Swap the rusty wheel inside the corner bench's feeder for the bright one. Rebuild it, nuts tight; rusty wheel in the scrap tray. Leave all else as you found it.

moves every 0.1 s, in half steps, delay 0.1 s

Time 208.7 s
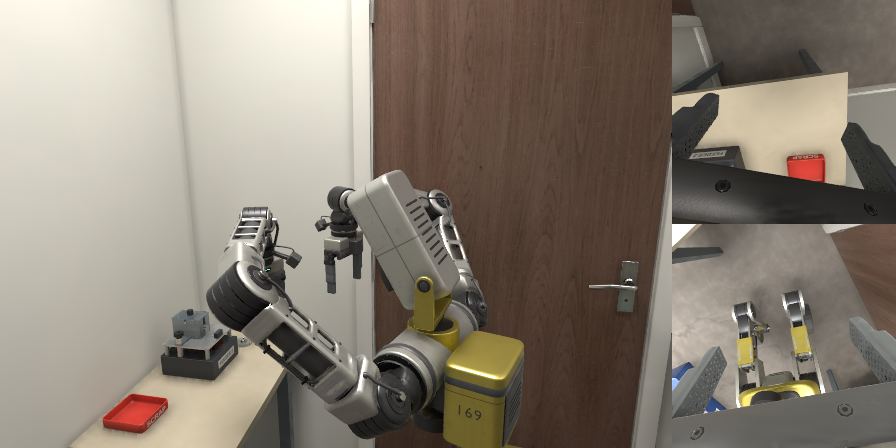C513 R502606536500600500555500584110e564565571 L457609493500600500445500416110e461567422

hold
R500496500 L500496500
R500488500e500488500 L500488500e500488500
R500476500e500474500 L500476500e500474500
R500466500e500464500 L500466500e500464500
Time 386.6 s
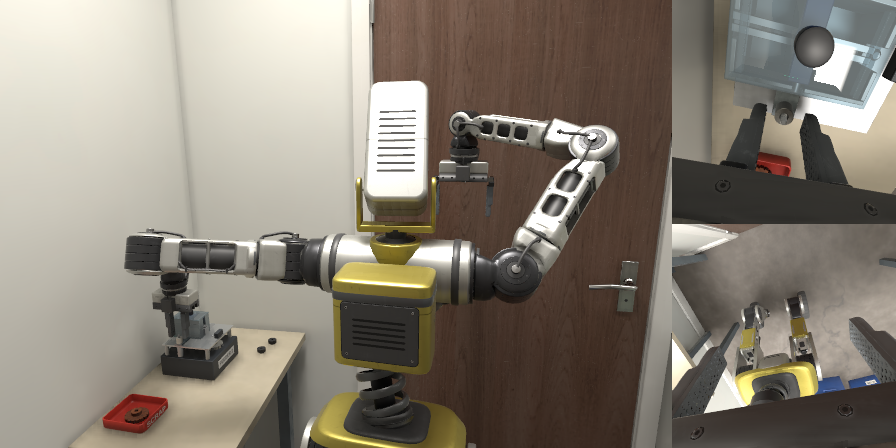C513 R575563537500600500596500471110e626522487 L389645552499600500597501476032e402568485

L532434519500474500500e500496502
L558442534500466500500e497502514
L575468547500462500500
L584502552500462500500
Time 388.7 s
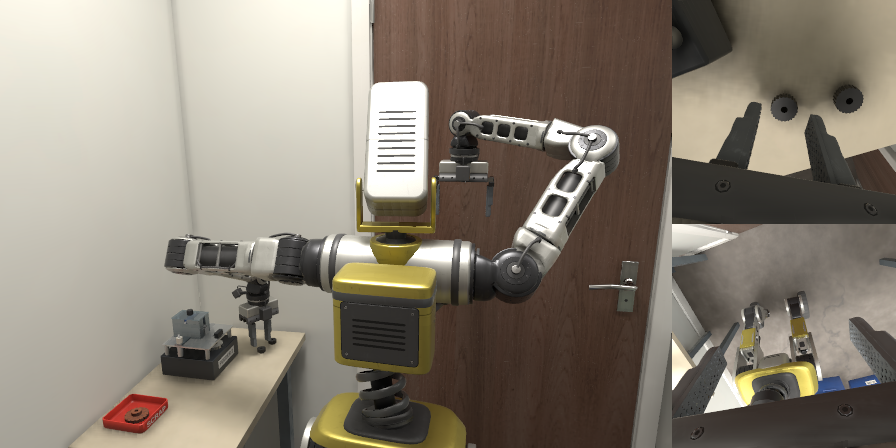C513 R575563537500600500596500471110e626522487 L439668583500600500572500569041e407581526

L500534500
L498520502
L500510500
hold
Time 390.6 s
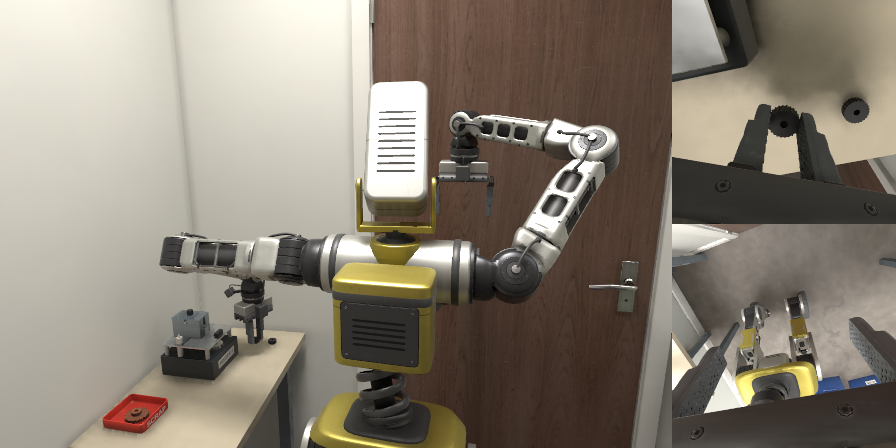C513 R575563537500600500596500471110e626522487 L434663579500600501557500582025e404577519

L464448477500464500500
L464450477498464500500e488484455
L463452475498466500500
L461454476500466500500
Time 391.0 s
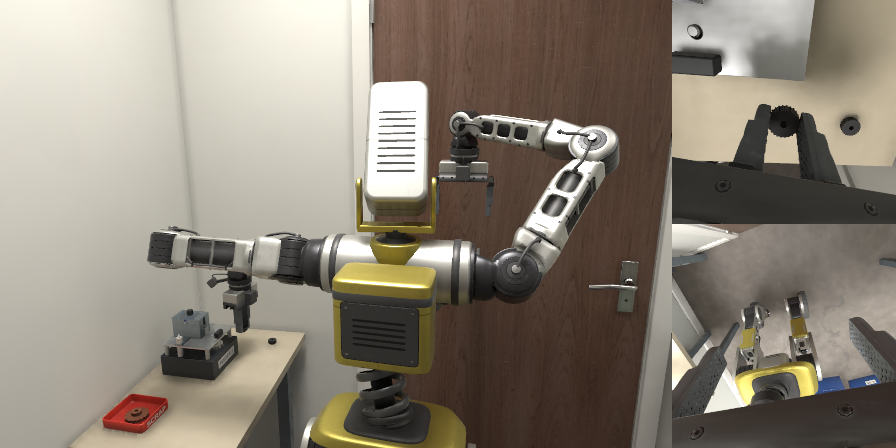C513 R575563537500600500596500471110e626522487 L427652575499600500535500594025e402573512

L459454474500464500500
L457456474500464500500
L455458474500464500500
L453462472500464500500
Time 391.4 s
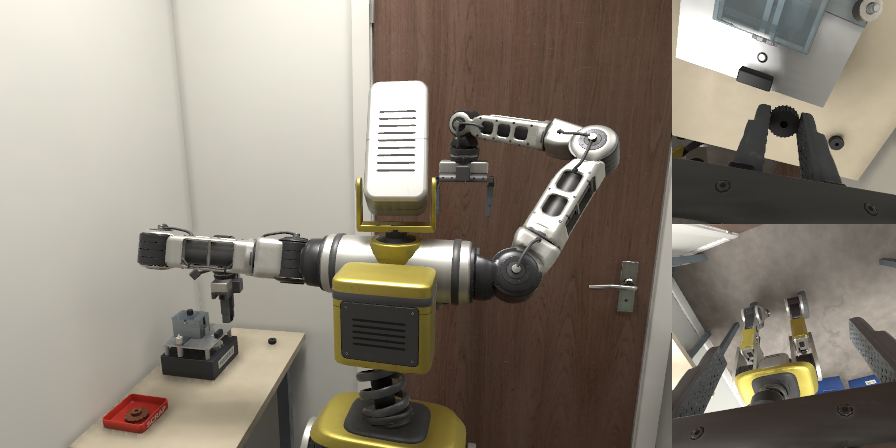C513 R575563537500600500596500471110e626522487 L418642570499600500509500600025e401570502

L453464470500466500500
L451468469500466500500
L447474469500464500500
L445484467500464500500e504494463
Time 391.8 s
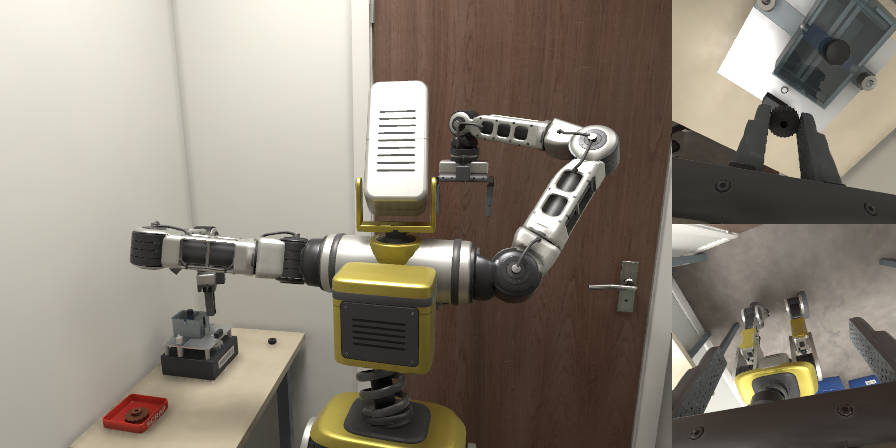C513 R575563537500600500596500471110e626522487 L406633562499600500478500598025e401566490

L444494465500464500500e505496465
L447506467500464500500e504498476
L449518469498466500500
L459524476500472500500
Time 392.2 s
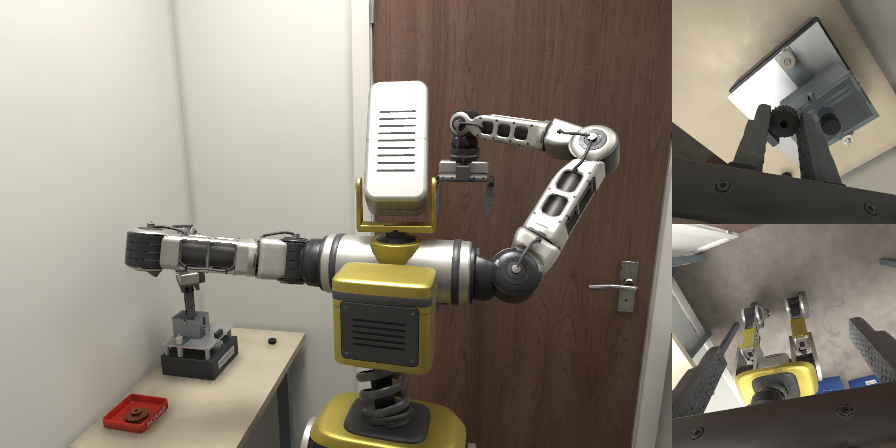C513 R575563537500600500596500471110e626522487 L395633556500600500455500590025e402565485

L472524483500478502500
L485514489500488502500
hold
hold
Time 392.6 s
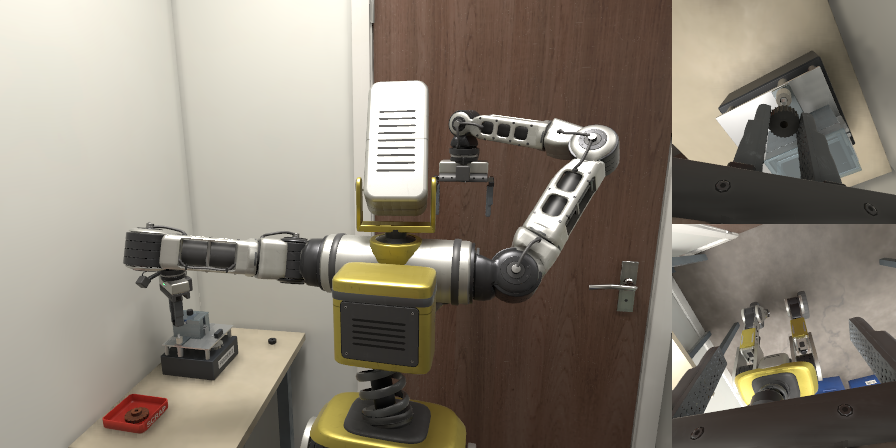C513 R575563537500600500596500471110e626522487 L388637552499600500441499581025e403565483

hold
L502516502
L502532502500500498500
L500530502
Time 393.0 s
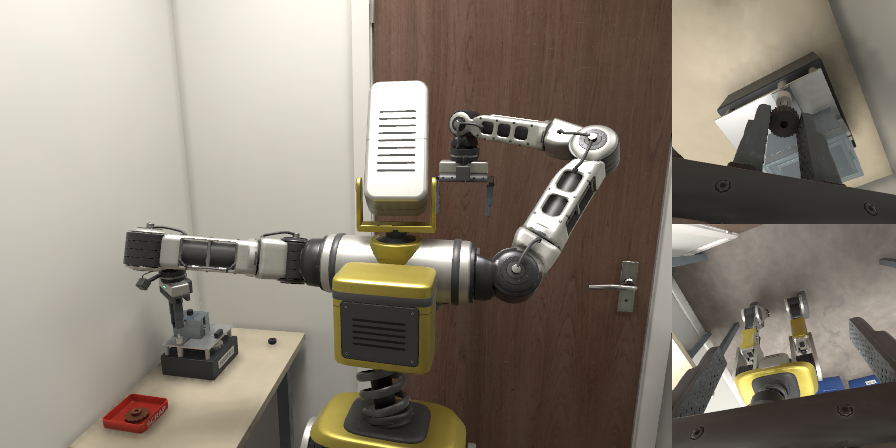C513 R575563537500600500596500471110e626522487 L389640552500600500441500581025e402565484

L500520500
L500518500
L500518500
hold
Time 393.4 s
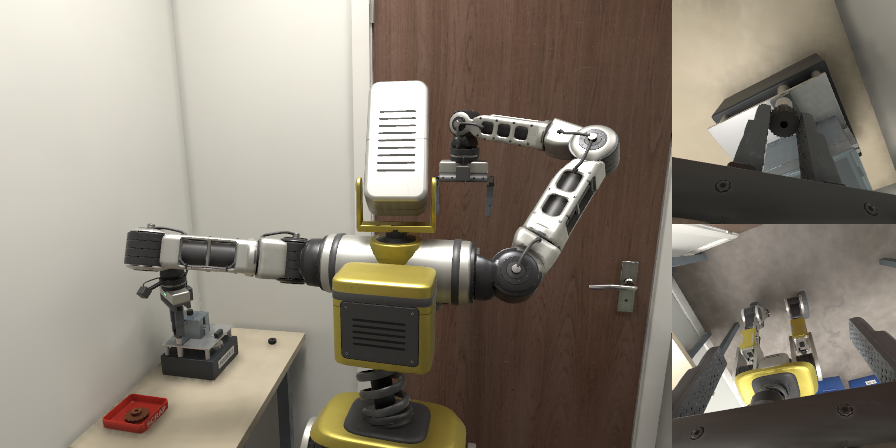C513 R575563537500600500596500471110e626522487 L389644552500600500441500581025e402565485

hold
hold
L500504502500516500500
L500504502500532500500e500508496
L500504502500536500500
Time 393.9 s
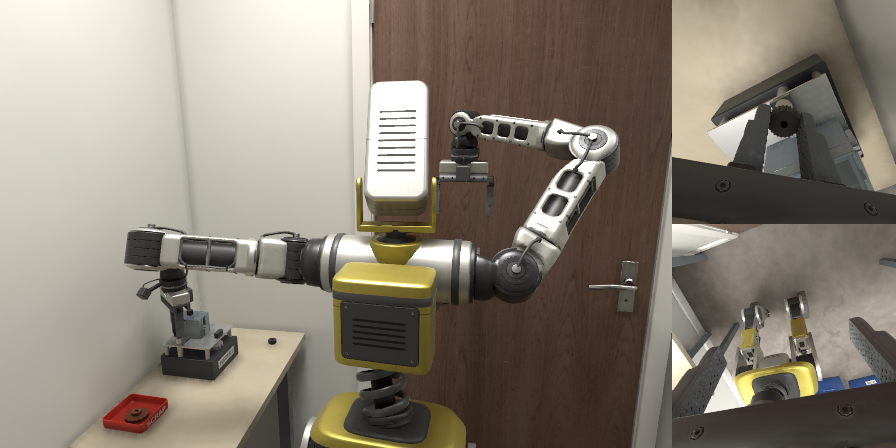C513 R575563537500600500596500471110e626522487 L389645552500600500445500583025e402566485

L500504502500536500500
L502504502500538500500
L502504502500544500500
L502504502500570500500e500504498
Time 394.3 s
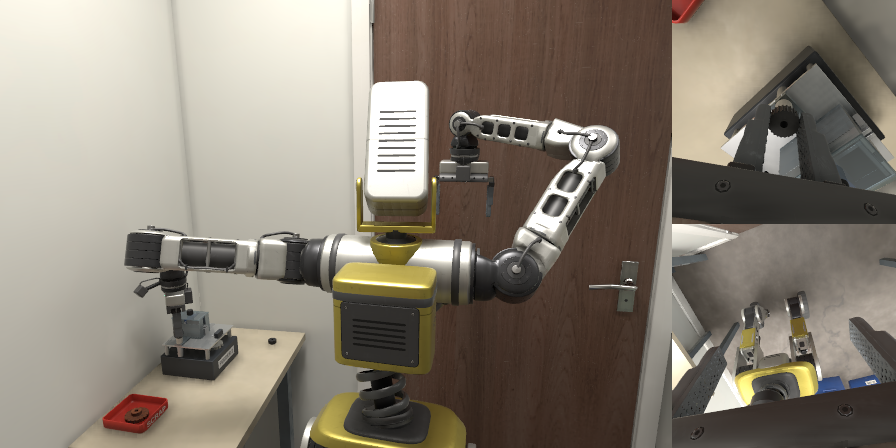C513 R575563537500600500596500471110e626522487 L389645552500600500473500596025e402566485

L500504502500596500500
L500504502500608500500e500508496
L502504502500612500500
L502504502500612500500
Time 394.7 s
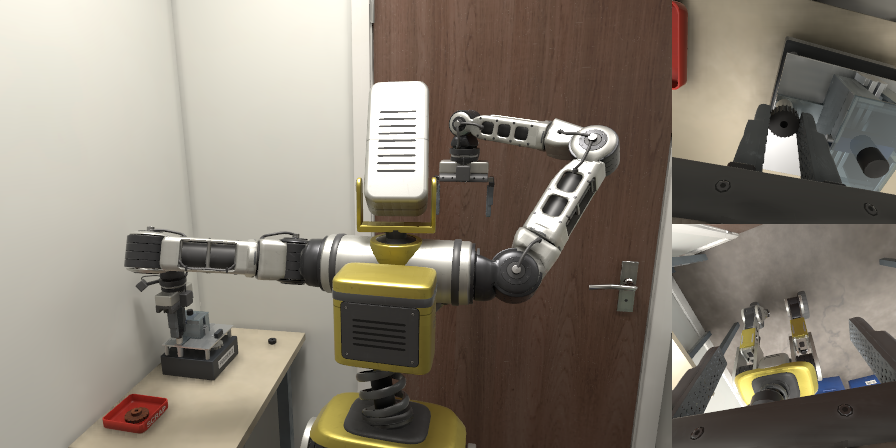C513 R575563537500600500596500471110e626522487 L389645552500600500532500595025e402567485

L502504500500612500500e500506498
L500504500500612500500
L500504500498612500500e498510502
L500504500498612500500
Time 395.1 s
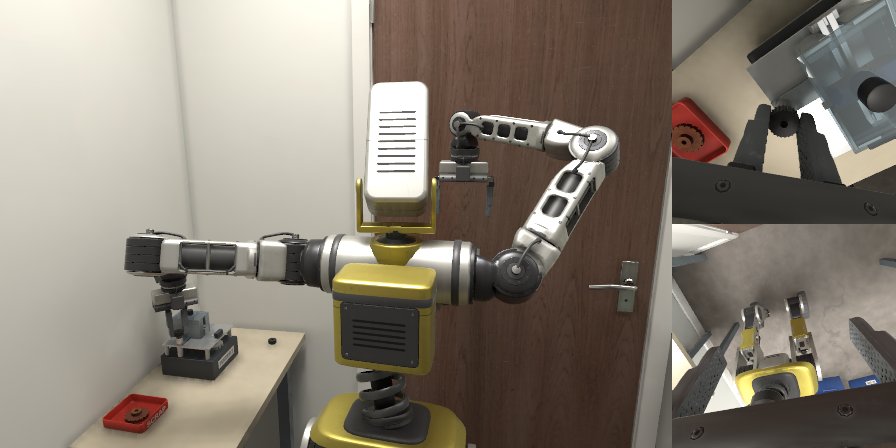C513 R575563537500600500596500471110e626522487 L389645552500600500595500530025e402569484

L500504500500614500500
L500504500500614500500e500506498
L500504500500612500500
L500504500500612500500
